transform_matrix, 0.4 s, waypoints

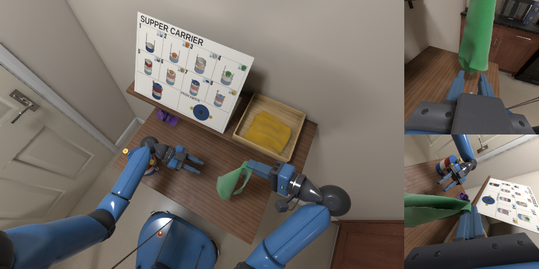R 510 -126 431, 10 90 -43, 22 40 89, 2. L 472 44 219, 13 -93 -34, -99 -13 0, 31. Base. Camera 293 -51 1037, 36 17 -92, 47 -88 2
right matrix: -0.971 0.218 0.097 0.510 0.180 0.400 0.899 -0.126 0.157 0.890 -0.428 0.431; gripper: 0.002
left matrix: 0.044 -0.991 0.127 0.472 -0.334 -0.135 -0.933 0.044 0.941 -0.001 -0.337 0.219; gripper: 0.031
base: 0.000 0.000 0.000

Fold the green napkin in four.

right matrix: -0.971 0.218 0.098 0.510 0.180 0.399 0.899 -0.125 0.157 0.891 -0.427 0.431; gripper: 0.003
left matrix: 0.044 -0.991 0.127 0.472 -0.334 -0.134 -0.933 0.044 0.941 -0.001 -0.337 0.219
